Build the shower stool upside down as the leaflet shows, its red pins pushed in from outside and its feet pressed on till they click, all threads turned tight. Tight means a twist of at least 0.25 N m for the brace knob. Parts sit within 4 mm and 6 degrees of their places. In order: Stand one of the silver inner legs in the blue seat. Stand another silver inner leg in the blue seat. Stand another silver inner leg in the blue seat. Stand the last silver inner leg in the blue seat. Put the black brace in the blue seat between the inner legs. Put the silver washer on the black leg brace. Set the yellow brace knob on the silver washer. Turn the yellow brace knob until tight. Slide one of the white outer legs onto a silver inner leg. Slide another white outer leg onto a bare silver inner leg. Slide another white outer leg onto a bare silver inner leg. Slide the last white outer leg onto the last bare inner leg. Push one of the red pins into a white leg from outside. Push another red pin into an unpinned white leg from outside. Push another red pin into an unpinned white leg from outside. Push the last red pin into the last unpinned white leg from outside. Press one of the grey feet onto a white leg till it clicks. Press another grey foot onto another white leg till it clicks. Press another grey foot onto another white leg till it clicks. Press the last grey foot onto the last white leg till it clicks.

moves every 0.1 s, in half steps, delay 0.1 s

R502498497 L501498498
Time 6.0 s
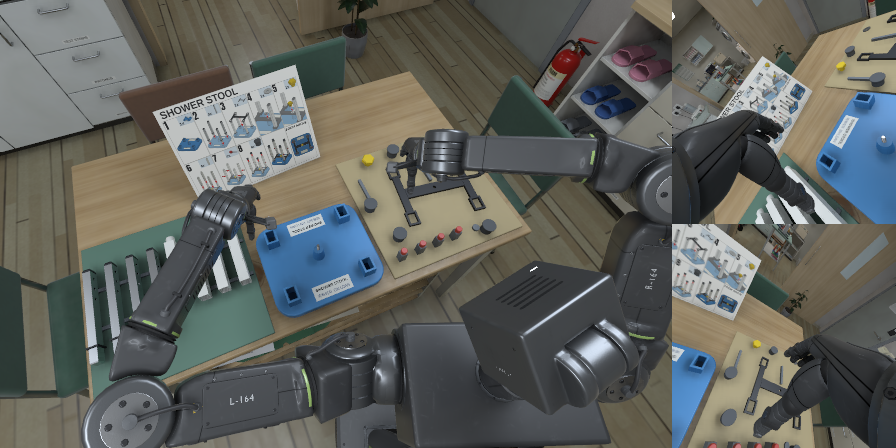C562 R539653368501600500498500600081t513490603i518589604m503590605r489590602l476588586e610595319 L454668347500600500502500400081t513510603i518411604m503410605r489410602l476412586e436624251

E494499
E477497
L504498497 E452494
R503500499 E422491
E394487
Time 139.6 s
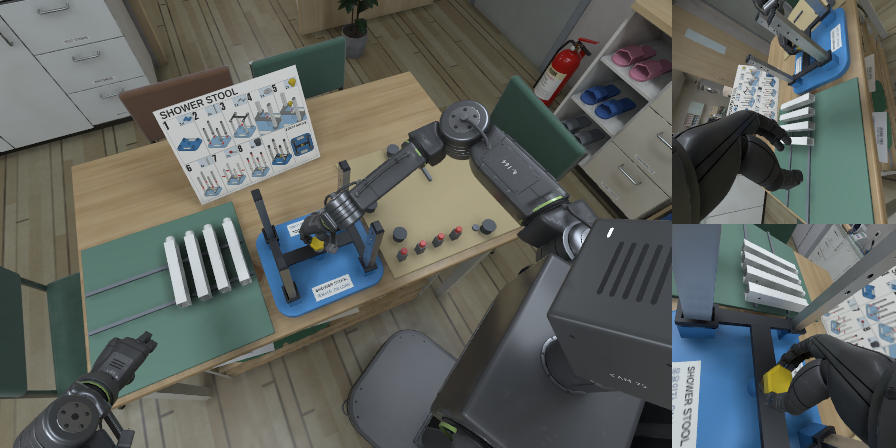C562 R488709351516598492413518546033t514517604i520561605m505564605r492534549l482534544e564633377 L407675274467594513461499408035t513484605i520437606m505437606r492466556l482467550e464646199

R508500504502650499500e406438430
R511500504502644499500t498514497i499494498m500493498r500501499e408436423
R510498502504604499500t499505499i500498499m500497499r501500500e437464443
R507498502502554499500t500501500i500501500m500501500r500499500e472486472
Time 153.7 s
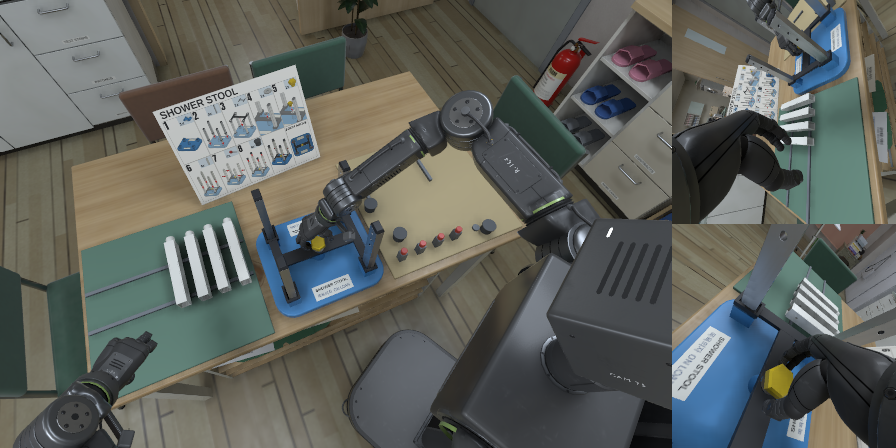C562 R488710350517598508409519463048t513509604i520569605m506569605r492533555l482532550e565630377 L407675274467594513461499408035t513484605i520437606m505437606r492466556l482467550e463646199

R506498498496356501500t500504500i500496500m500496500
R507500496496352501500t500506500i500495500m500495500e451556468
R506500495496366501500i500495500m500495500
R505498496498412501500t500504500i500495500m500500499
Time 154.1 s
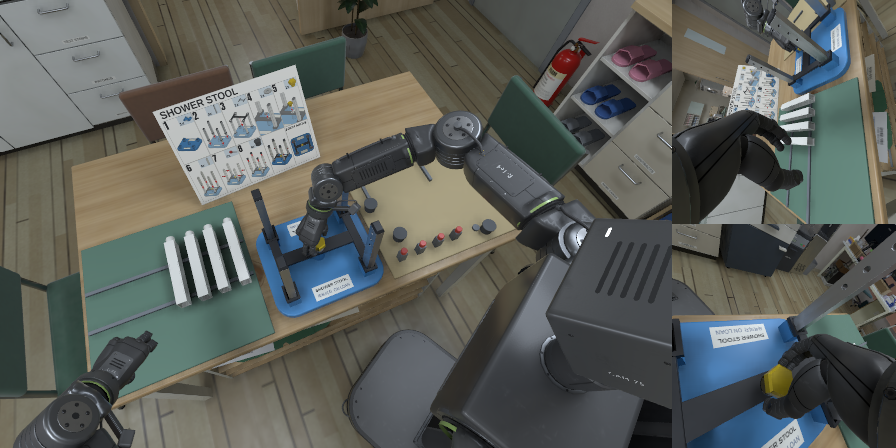C562 R488710351506598517467518407040t513513604i520565605m506566605r492533555l483532550e560641374 L407675274467594512461499408035t513484605i520437606m505437606r492466556l482467550e464646199

R503500497t500504500i500500501m500502500
R503500500501492502500t499500500i500501500m500499500
R503500500500518500500t500505500i500498500m500495500r500500499
R501500502500564500500t500508499i500496499m500494499r500500497l500500498
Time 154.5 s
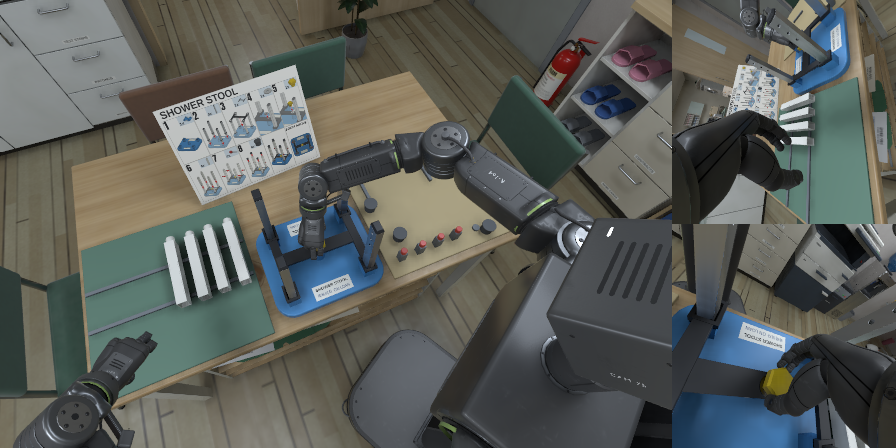C562 R488710350501598517494517402038t513515604i520564606m506566605r492533555l483532550e557642372 L407675274467594513461499408035t513484605i520437606m505437606r492466556l482467550e464646199

R498500501502608499500e541474528
R498498504500636500500
R498498504500644503500t501508498i499496499m499496499r500500498l501500498
R498498504500642503500t501509498i499494499m499495499r500500498e512428508
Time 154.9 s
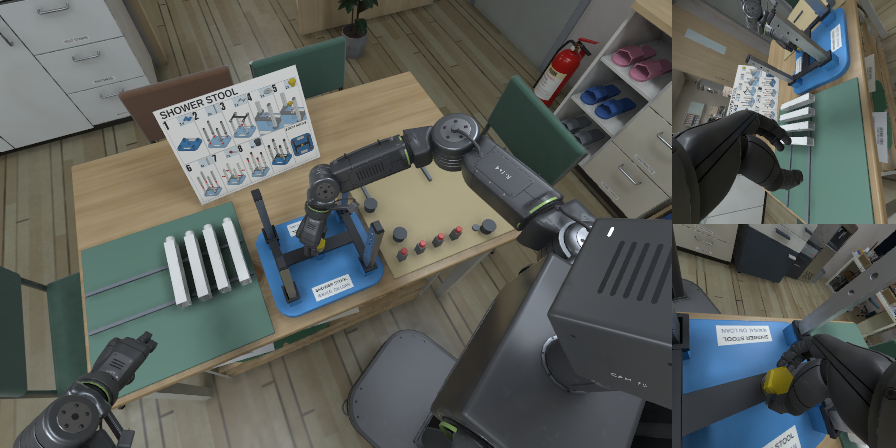C562 R488710350512598515438519424034t513517604i521564605m506563605r492533553l482532548e565636377 L407675274467594513461499408035t513484605i520437606m505437606r492466556l482467550e464646199

R501500504498636501500t501511498i498492499m500494498r500500498l501500498e505448503
R501498504498636501500t500512498m500493498r500500498l500500498e505488503
R502498506500642503500t500514497i498491499m500492498r500500498
R502498509501648502500r500500498l500500498
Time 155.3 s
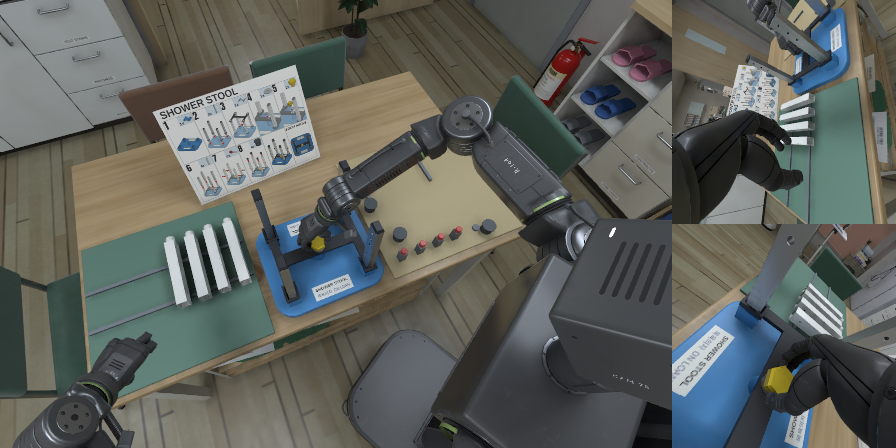C562 R488710350519598501402519493033t514518604i520564605m505562605r492533550l483533545e566631378 L407675273468594513461499408035t513484605i520437606m505437606r492466556l482467550e464645199

R505498509503650503500r500501498l500501499e464516481
R506500508501650502500l500501499e445504470
R508500506501650502500e428476453 Le498502504
R509500505502648499500t497514497i499491498m500493498r499501499l500501499e410450434
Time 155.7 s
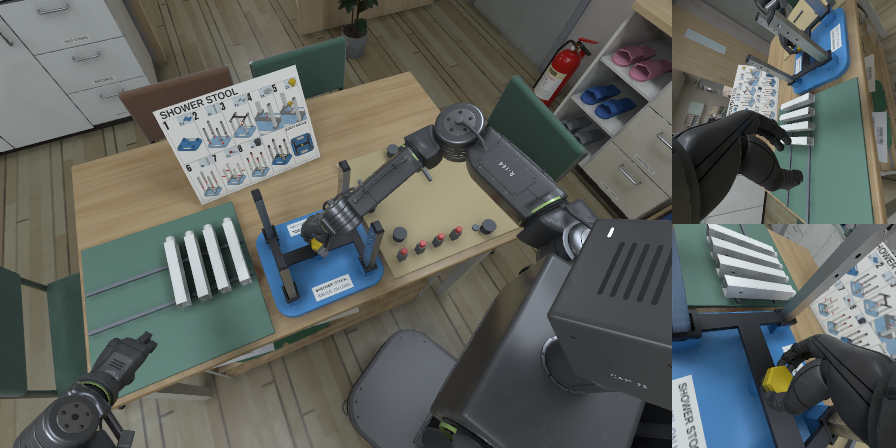C562 R488710351512598487433518572032t515518604i520563605m505562605r492534548l482533544e559632374 L407675273467594513461499408035t513484605i520437606m505437606r492466556l482467550e463646199

R509498505502642499500t497511498i499493499m500495499e413448429
R508498504502602499500t499505500i499498500m500498500r500501500e440464446
Rt500501500i500501500m500501500r501499501l500499501
R507498502t500500499i500502500m500502500
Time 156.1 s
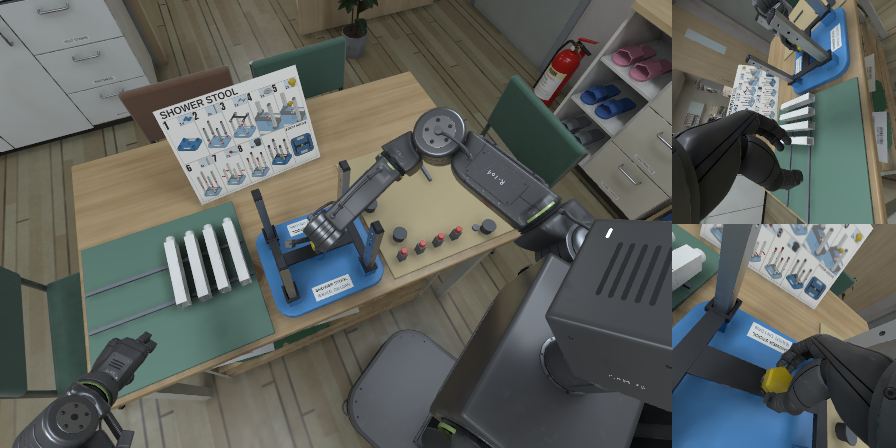C562 R488710351499599483500517599034t515515605i520563605m506561605r492535548l482534543e548625365 L407675273468594513461499408035t513484605i520437606m505437606r492466556l482467550e464646199

R506498501500494500500t500500499i500503500m500503500
R503498500500452500500t499500499i500503500m500503500
R499498498500404500500t499497500i500505500m500505500e530482524
R497498497500368500500t497496500m500505500r499500502l500500502e549494540
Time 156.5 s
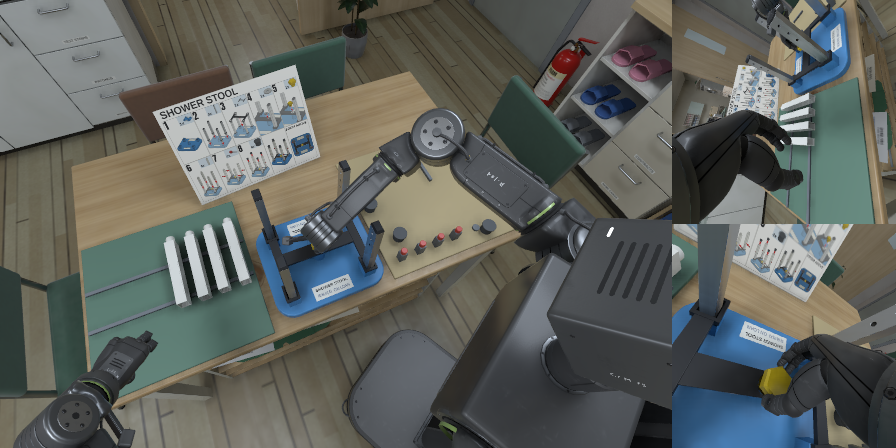C562 R488710352502599483490517598040t516512604i520566605m506564605r493534548l482533544e549623366 L407675274467594513461499408035t513484605i520437606m505437606r492466556l482467550e464646199

R499498496500352500500t496496500m500504500r499501504
R499498496498348501500t496498500r499500504
R501498494498350501500t498499500m500501500r500499503l500500504e561516543
R501498494498356501500r500499502
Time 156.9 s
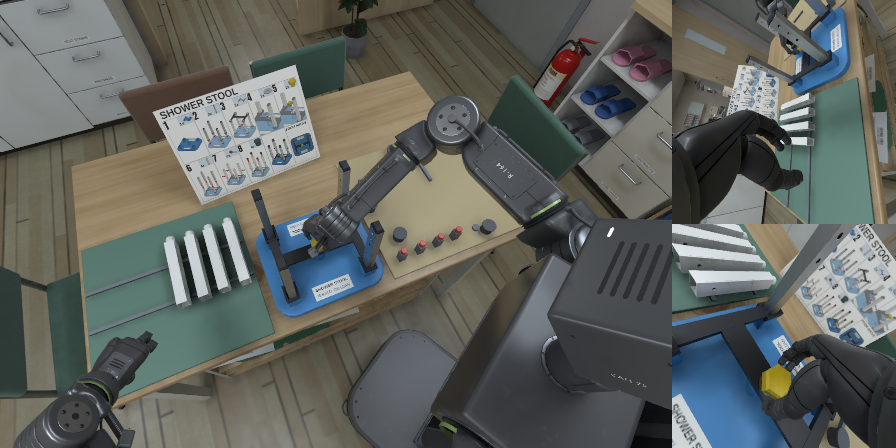C562 R488710351515598491420518557048t513508604i520569605m506569605r492534552l482533546e559623373 L407675274467594513461499408035t513484605i520437606m505437606r492466556l482467550e464645199

R501498494497364503500t500501500r500500502
R499496496498370504500
R499496496498374504500e524554517
R502496496498374504500r500501501l501500501
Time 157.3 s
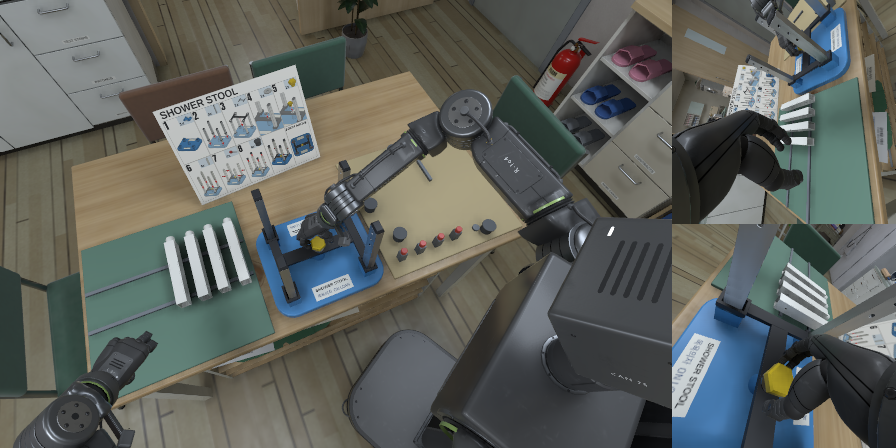C562 R488710351519598504404519482048t512509604i520569605m506569605r492533554l482533549e564626377 L407675274467594513461499408035t513484605i520437606m505437606r492466556l482467550e464645199

R505498496497366503500
R506498498496358501500t500504500i500496500m500497500r500500501
R506498495496352501500t500505500i500495500m500495500e455558470
R506498495497362503500t500505500i499495500e447538463
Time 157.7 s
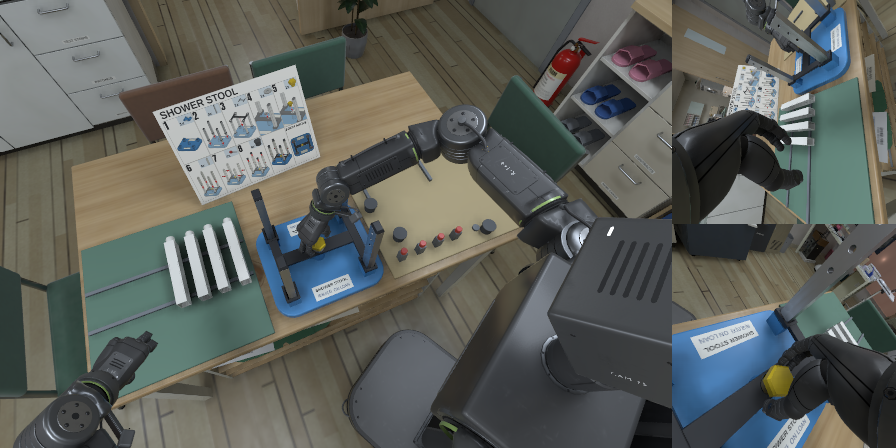C562 R488710351512598515437519425047t512510604i520569605m506569605r492534555l482533550e564637377 L407675274467594512461499408035t513484605i520437606m505437606r492466556l482467550e464646199

R505498496497406503500t500504500i499495500m500501500
R504500499498456501500t500504500i500495500
R503500500500490500500t500499500i500498500m499500500
R503500500503514500500t500506500i500498500m500495500r500500499l500500499
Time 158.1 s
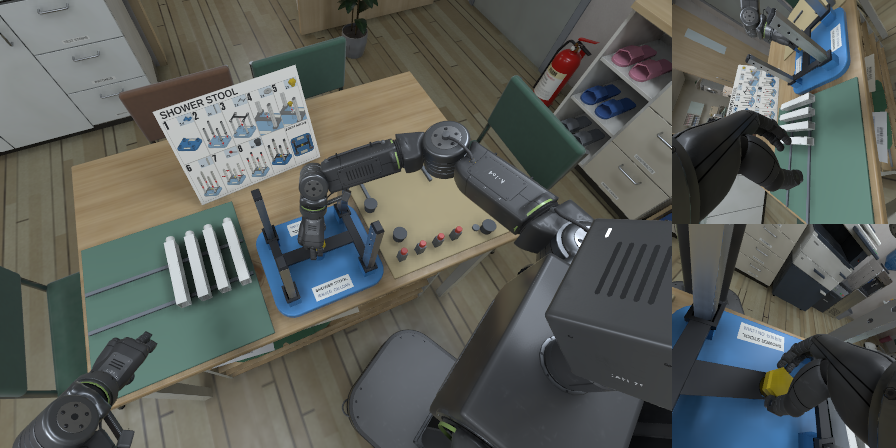C562 R488710350501599517493517402038t513514604i520563605m506567605r492534556l482533550e558642372 L407675274467594513461499408035t513484605i520437606m505437606r492466556l482467550e464646199

R500500503503558500500t500510498i499497499m500493499r500500497l500500498
R498500504503604500500t500508499m500496499e541476528
R498500504500636500500t501508499i499495499m500497500l500500498
R498500504498644501500t501508499i499492499m500496499r500500498l501500498e535440523
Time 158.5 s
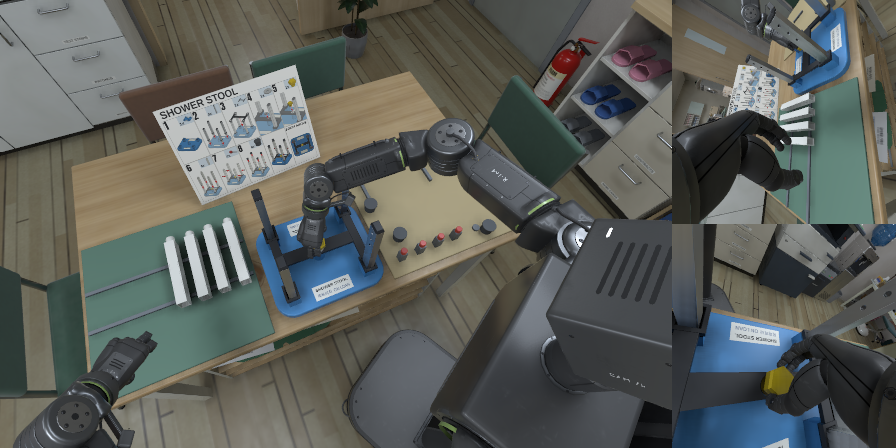C562 R488710350506598518467519408034t512517604i520564605m505563605r492534553l482533549e561641375 L407675274467594513461499408035t513484605i520437606m505437606r492466556l482467550e464646199

R498500504498642501500t501510498i499491499m500494499r500500498
R499500506498636501500t501513498i499490499m499493499r500500498l500500498e505446503
R502500506500636503500t501515497i498489498m499493498r500500498l500500498e509490505
R504500507500640503500t501517496i498489498m500492498r500500498
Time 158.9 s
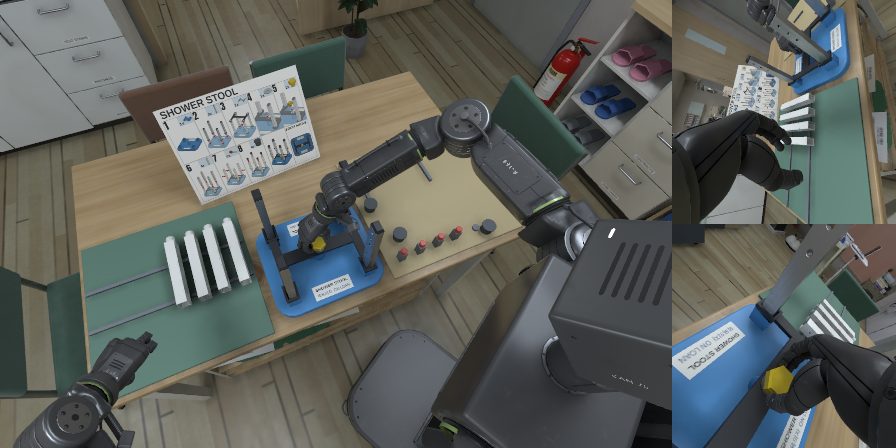C562 R488710350517598507409519463033t513517604i521563605m505562605r492533551l483533547e565630377 L407675273467594513461499408035t513484605i520437606m505437606r492466556l482467550e464645199

R505500509501646502500t501516496i498488498r500500498l500500498
R505500509501650502500m500492498r500501498e468518483
R506500508503650500500l500501498e447506471
R508500506503650500500e426482454 Le498500504
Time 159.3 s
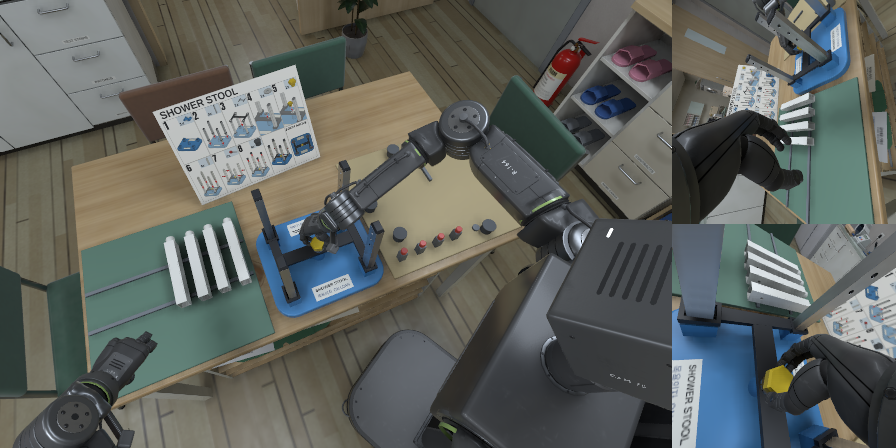C562 R488710351515598489417518553033t514518604i520563605m506562605r492534548l482533544e562633376 L407675274467594513461499408035t513484605i520437606m505437606r492466556l482467550e463646199

R509500505502650499500e411450436
R511500504502646499500m499493498r499501499l500501499e409448427
R510500502502610499500e433462441
hold
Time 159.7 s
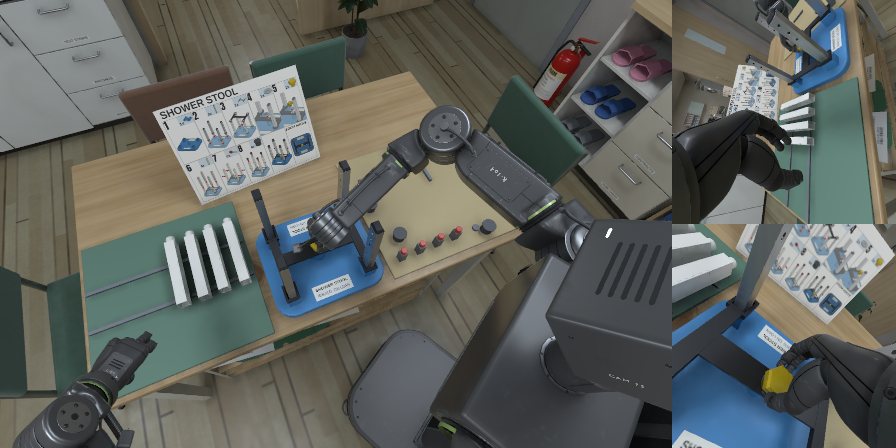C562 R488710351501598482488518598033t515516604i520562605m505561605r492535548l482535543e549625366 L407675274467594513461499408035t513484605i520437606m505437606r492466556l482467550e464645199

R507498502502522499500
hold
Rt498518496i499490498m500495499r500501500
Rt498516497i499492498m500496499
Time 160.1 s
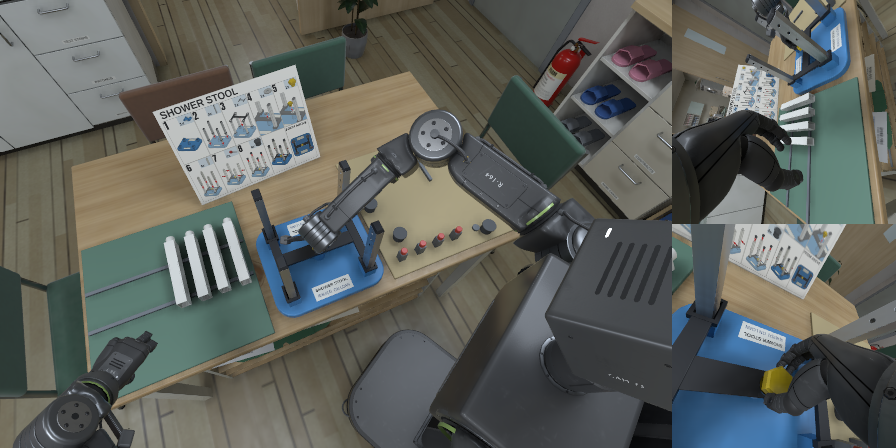C562 R488710351499599483506517598033t515516604i520561605m505560604r491535547l482535542e547624364 L407675274467594512461499408035t513484605i520437606m505437606r492466556l482467550e464645199

R506500501500496500500t499507499i500497499m500499499
Rt500499500i500501500m499500500r500499500
R506498501498494501500t500499500i500501500m500501500
R504498499497490500500t499499500i500502500m500502500
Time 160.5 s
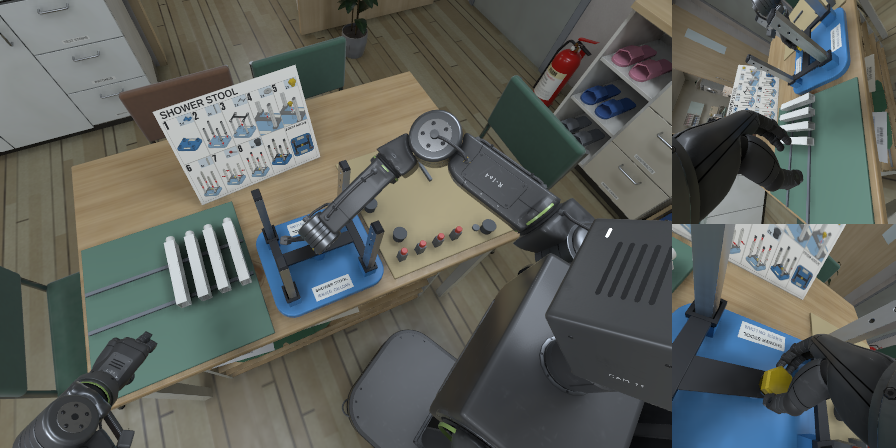C562 R488710351499599484505516599035t516514605i520562605m505560604r491535547l482535542e547624364 L407675274467594513461499408035t513484605i520437606m505437606r492466556l482467550e464645199

R500498500497454500500t499499500i500503500m500503500
R497498500500408500500t499496500i500505500m500505500e530484524
R497498500500372500500t498494500i500506500m500507501r500499503l500500502e547490539
R499498496500356500500l501498503
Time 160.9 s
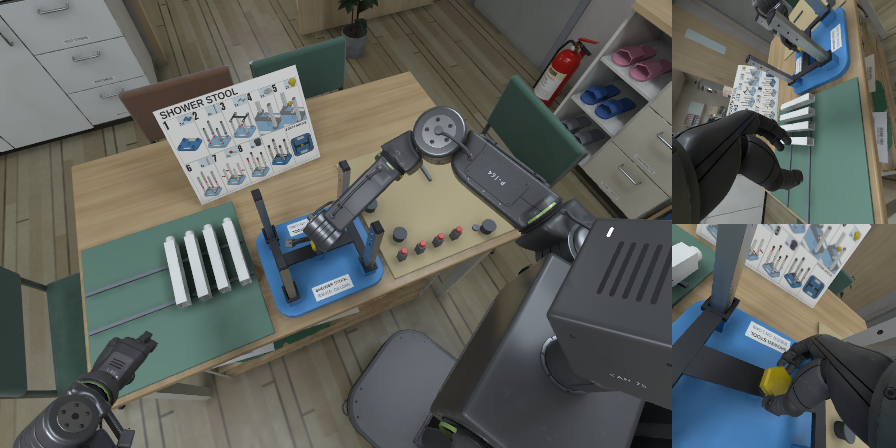C562 R488710351505599484473517595042t515511605i520566605m505565605r491535547l482535542e551623368 L407675274467594513461499408035t513484605i520437606m505437606r492466556l482467550e464645199

R501498494498350501500t498498500r500499506l501498505e562510547
R501498494498350501500t499501500l500499502e562518545
R501498494500356503500m500501500l500500502
R500498497498364504500r500500502l500500501
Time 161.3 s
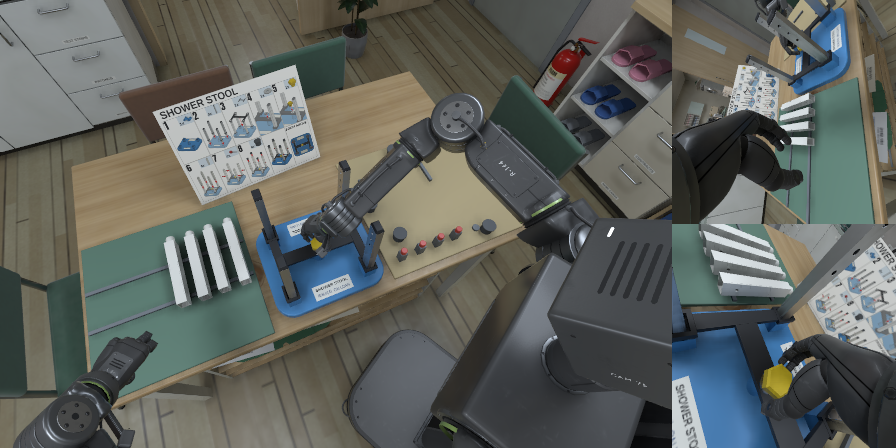C562 R488710351518598493410519540049t513508605i520570605m505569605r492533553l482533547e561624375 L407675274467594513461499408035t513484605i520437606m505437606r492466556l482467550e464645199

R500496497498372504500
R499496496498376504500l500500501e520548515
R502496496497374503500r500500501l500500501
R505498496498368501500l500500501
